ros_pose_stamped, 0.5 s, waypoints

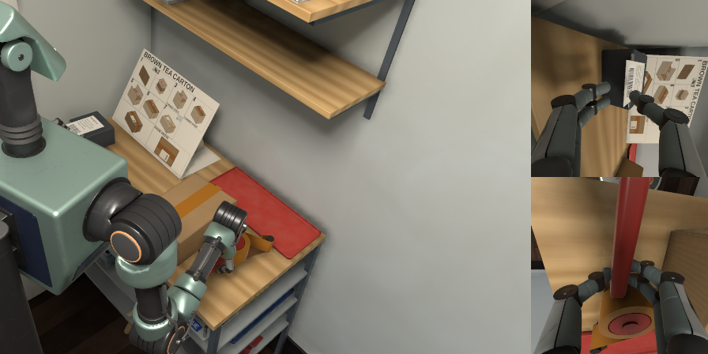R 397 -229 51, 6 12 -99, 13 98 13, 16, tips 0 -17 145, 12 17 146, -12 14 146. L 551 474 80, 87 -11 -48, 46 -16 87, 26, tips 0 23 146, 12 -21 146, -12 -21 147. Base. Camera -374 -582 1178, 71 24 -67, 45 -88 16
right_pose: {position: {x: 0.3968, y: -0.2288, z: 0.0511}, orientation: {x: 0.069, y: 0.995, z: 0.063, w: 0.026}}
right_gripper: {position: 0.0158}
right_thumb: {thumb_x: 0.0000, thumb_y: -0.0175, thumb_z: 0.1448}
right_index: {index_x: 0.0115, index_y: 0.0172, index_z: 0.1464}
right_middle: {middle_x: -0.0115, middle_y: 0.0137, middle_z: 0.1464}
left_pose: {position: {x: 0.5512, y: 0.4739, z: 0.0796}, orientation: {x: 0.673, y: 0.534, z: 0.356, w: 0.367}}
left_gripper: {position: 0.0262}
left_thumb: {thumb_x: 0.0000, thumb_y: 0.0225, thumb_z: 0.1456}
left_index: {index_x: 0.0115, index_y: -0.0207, index_z: 0.1465}
left_middle: {middle_x: -0.0115, middle_y: -0.0208, middle_z: 0.1467}
base: {forward: 0.0000, left: 0.0000, turn_left: 0.000}

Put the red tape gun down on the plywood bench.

right_pose: {position: {x: 0.3901, y: -0.2352, z: 0.0335}, orientation: {x: 0.035, y: 0.998, z: 0.007, w: 0.044}}
right_gripper: {position: 0.0160}
right_thumb: {thumb_x: 0.0000, thumb_y: -0.0194, thumb_z: 0.1450}
right_index: {index_x: 0.0115, index_y: 0.0189, index_z: 0.1464}
right_middle: {middle_x: -0.0115, middle_y: 0.0151, middle_z: 0.1467}
left_pose: {position: {x: 0.5509, y: 0.4739, z: 0.0795}, orientation: {x: 0.673, y: 0.534, z: 0.355, w: 0.367}}
left_gripper: {position: 0.0264}
left_thumb: {thumb_x: 0.0000, thumb_y: 0.0230, thumb_z: 0.1451}
left_index: {index_x: 0.0115, index_y: -0.0210, index_z: 0.1466}
left_middle: {middle_x: -0.0115, middle_y: -0.0212, middle_z: 0.1468}
base: {forward: 0.0001, left: 0.0001, turn_left: 0.000}
